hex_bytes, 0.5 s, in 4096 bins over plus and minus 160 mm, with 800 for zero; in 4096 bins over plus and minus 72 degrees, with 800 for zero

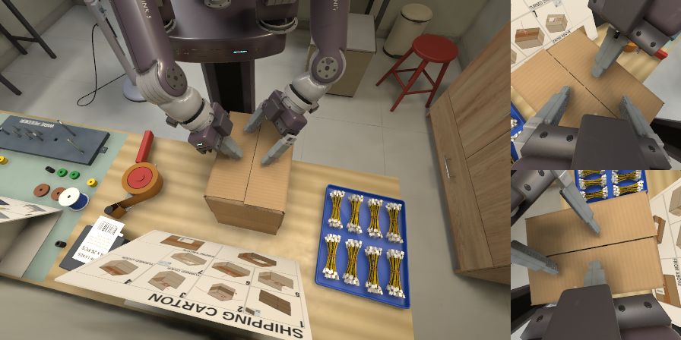R -53 468 304, 48 87 -7, -18 2 -98, 0. L 3 466 330, -58 77 -27, -41 1 91, 94. Base. Camera 680, -1 88 48, 100 1 0

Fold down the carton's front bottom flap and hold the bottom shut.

78A8027148078307EAD727E37FD81D800800800005800800800
